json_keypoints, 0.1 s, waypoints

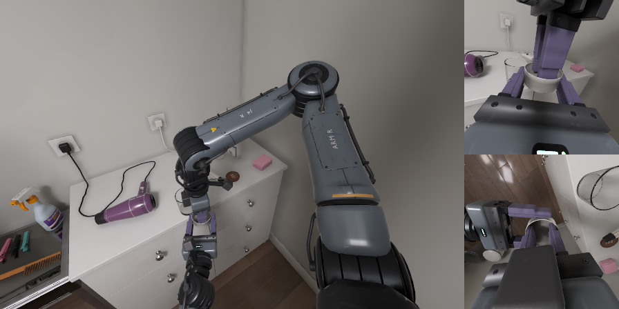R 382 -405 982, 1 0 -100, 57 -82 1, 31. L 381 -408 963, 34 -94 0, -94 -34 0, 63. Head -74 37. Camera 184 -83 1508, 22 -76 -61, -96 -28 0
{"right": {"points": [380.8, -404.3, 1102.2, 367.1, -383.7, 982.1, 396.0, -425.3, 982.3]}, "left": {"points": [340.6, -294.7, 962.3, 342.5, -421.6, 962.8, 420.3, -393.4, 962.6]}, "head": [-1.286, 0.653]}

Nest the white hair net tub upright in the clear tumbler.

{"right": {"points": [381.2, -404.7, 1102.3, 365.8, -382.3, 982.3, 397.0, -426.8, 982.3]}, "left": {"points": [340.0, -293.9, 962.1, 334.5, -423.7, 962.6, 428.0, -389.5, 962.4]}, "head": [-1.284, 0.653]}
